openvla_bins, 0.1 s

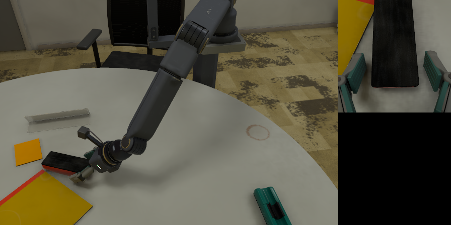R -257 161 930, -74 36 57, 26 -62 74, 77. Camera 744, 0 -76 -64

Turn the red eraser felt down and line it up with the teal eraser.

128 128 128 128 128 128 186
